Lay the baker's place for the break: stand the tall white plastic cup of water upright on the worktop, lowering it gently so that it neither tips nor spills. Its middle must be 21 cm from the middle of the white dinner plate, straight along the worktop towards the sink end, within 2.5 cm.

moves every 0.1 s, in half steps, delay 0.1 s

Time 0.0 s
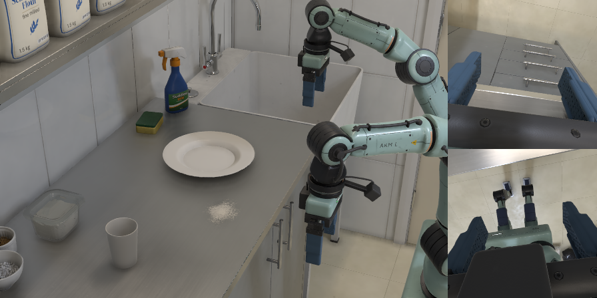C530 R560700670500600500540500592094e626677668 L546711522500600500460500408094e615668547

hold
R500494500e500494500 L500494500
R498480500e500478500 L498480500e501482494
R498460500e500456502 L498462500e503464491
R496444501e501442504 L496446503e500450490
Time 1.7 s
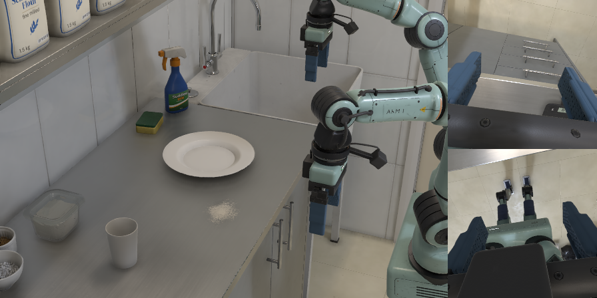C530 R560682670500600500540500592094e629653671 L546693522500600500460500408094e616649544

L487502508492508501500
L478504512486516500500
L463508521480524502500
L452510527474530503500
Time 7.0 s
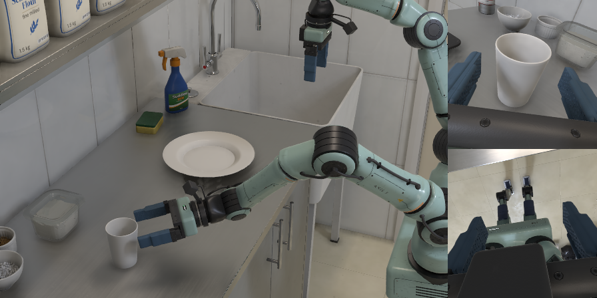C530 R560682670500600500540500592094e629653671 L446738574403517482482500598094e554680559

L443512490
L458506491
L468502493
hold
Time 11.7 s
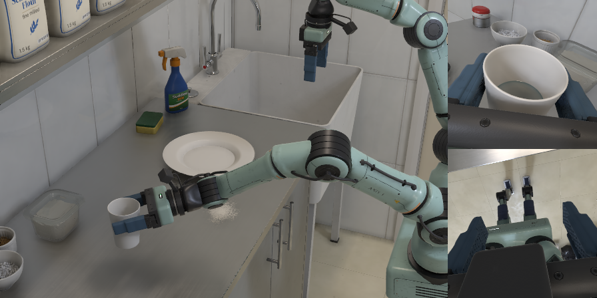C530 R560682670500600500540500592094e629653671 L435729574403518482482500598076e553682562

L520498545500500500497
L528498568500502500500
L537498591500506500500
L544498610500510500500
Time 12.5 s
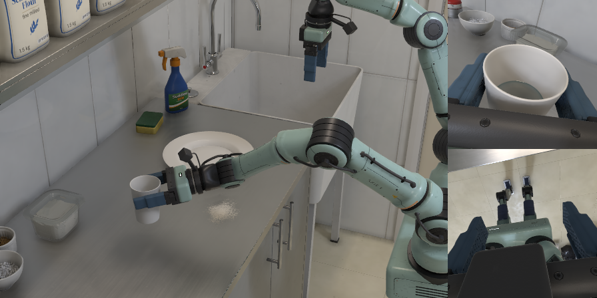C530 R560682670500600500540500592094e629653671 L446729601402518490490500599076e555679570

L553498635500530500500
L555498636500532500500
L555498636500534500500
L555500636500534500500
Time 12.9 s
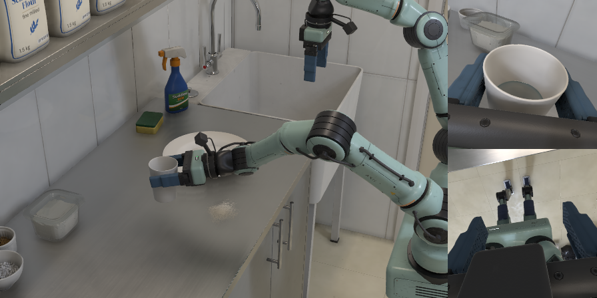C530 R560682670500600500540500592094e629653671 L455728625402517507507500600076e556677575

L555498636500536500500
L555498638500536500500e499510527
L557498636500538500497
L557496636500538500497
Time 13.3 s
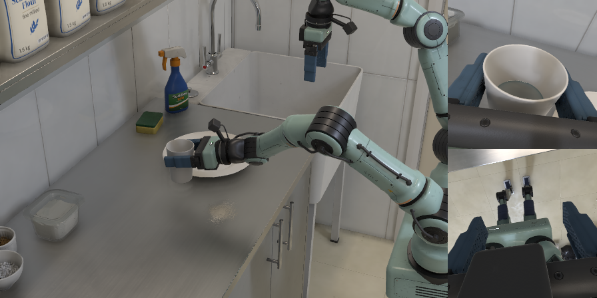C530 R560682670500600500540500592094e629653671 L466728652406518530530500595076e556679582

L557496636500536500497
L559496636500536500497
L559500636500534500497
L559498634500534500497
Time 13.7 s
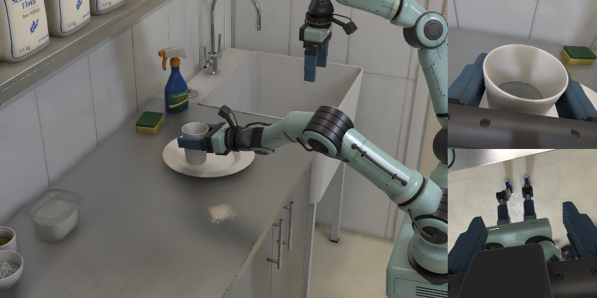C530 R560682670500600500540500592094e629653671 L475728673414518547548500588076e556681588

L559498634500530500497
L558498632500528500497
L560498631500524500497
L558498630502522500497
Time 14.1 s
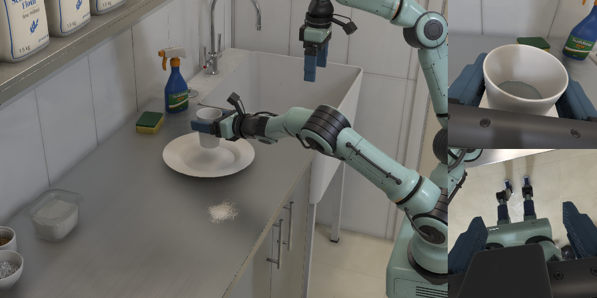C530 R560682670500600500540500592094e629653671 L485728697424518563564500577076e557685598

L558496630502518502497
L558498630500514502497
L555502626500508500497
L552508623500504500497
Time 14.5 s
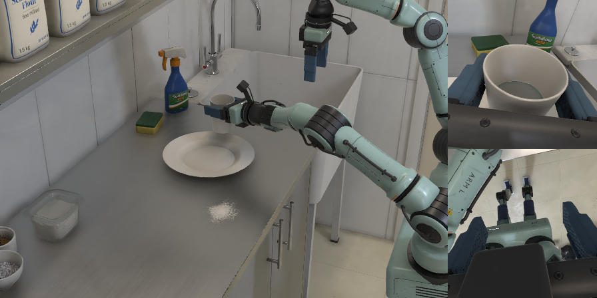C530 R560682670500600500540500592094e629653671 L495728720432517572573500569076e561693612

L548522607500502500497
L539538582500500500497
L524548553500500500497
L511548528
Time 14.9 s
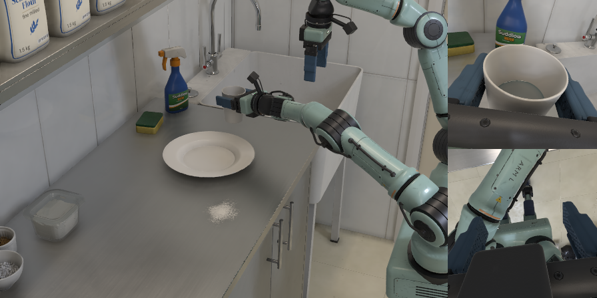C530 R560682670500600500540500592094e629653671 L504731739434518573574500567076e571705629

L502542512
L501534504
L500526500
L500520498
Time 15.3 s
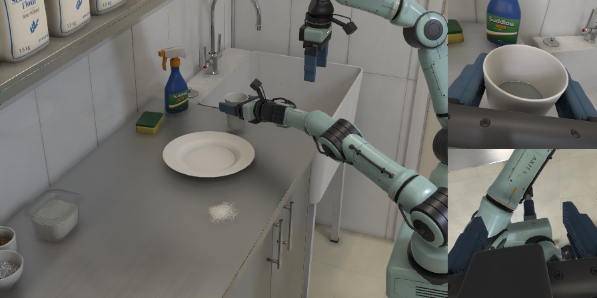C530 R560682670500600500540500592094e629653671 L505739743434518573574500567076e574713633

L500512498
hold
hold
L500502500
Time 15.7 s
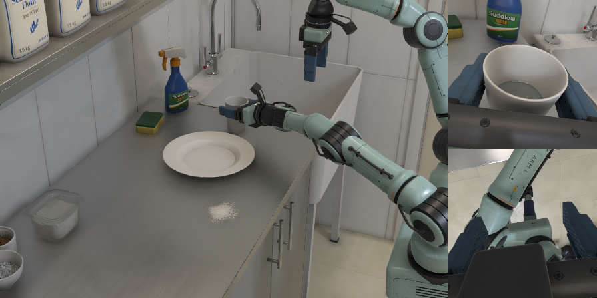C530 R560682670500600500540500592094e629653671 L505742743434517573574500567076e574714634

hold
hold
L500502500500500500518
hold
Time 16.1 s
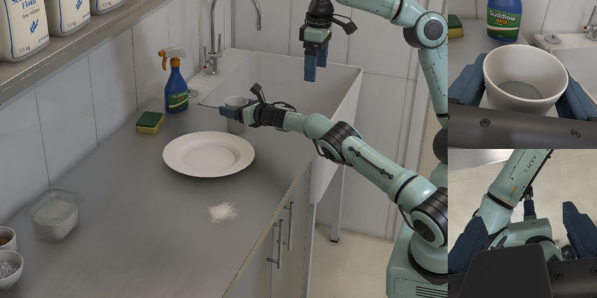C530 R560682670500600500540500592094e629653671 L505742743434517573574500567076e574715634

hold
hold
L505498495
L514496485e482468481
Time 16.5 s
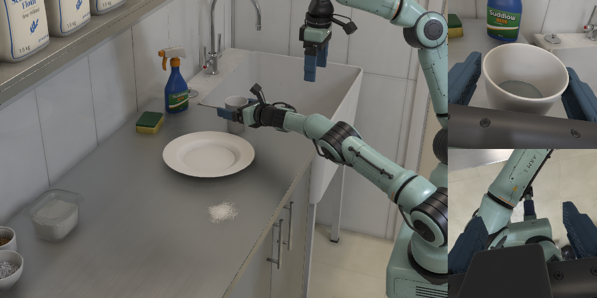C530 R560682670500600500540500592094e629653671 L505742743434517573574500567094e574715634

L527490469
L541484454
L555474441
L563464430
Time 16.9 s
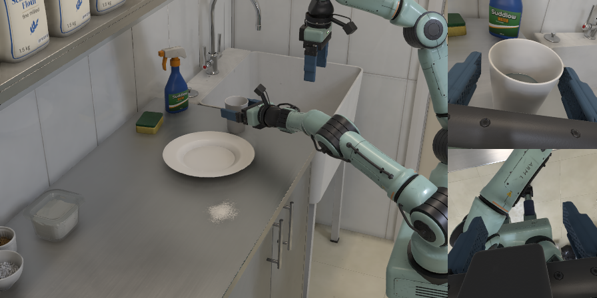C530 R560682670500600500540500592094e629653671 L509740739434517573574500567094e570706628

L565456430
L558456437
L544462449
L532470466
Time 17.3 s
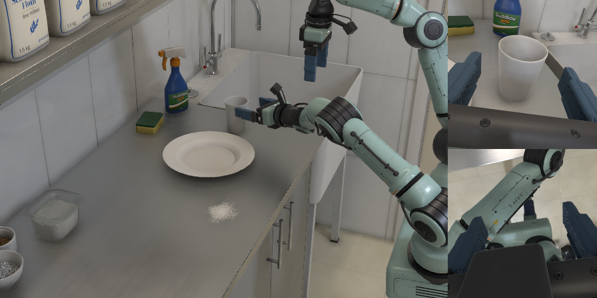C530 R560682670500600500540500592094e629653671 L520734727434517573574500567094e568689618

L520480478
hold
hold
hold
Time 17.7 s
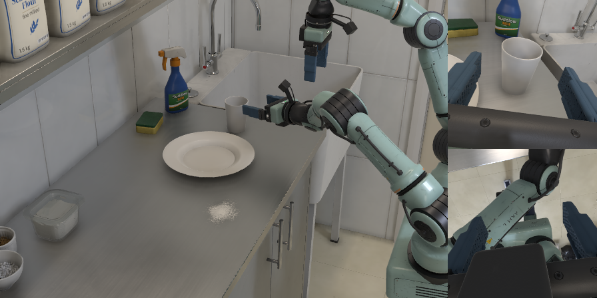C530 R560682670500600500540500592094e629653671 L525729722434517573574500567094e569683614

hold
hold
hold
hold
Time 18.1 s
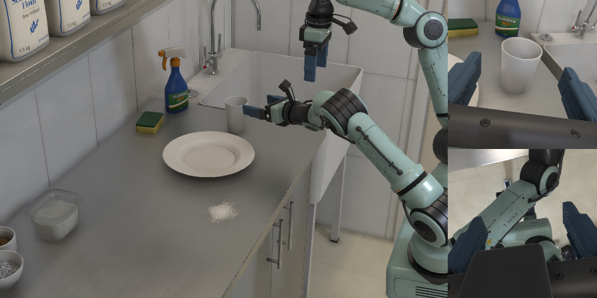C530 R560682670500600500540500592094e629653671 L525729722434517573574500567094e570682614

hold
hold
hold
hold
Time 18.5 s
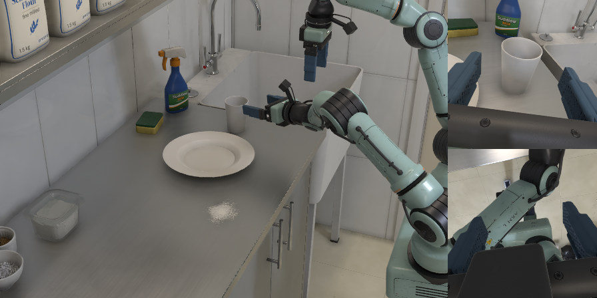C530 R560682670500600500540500592094e629653671 L525729722434517573574500567094e570682614

done
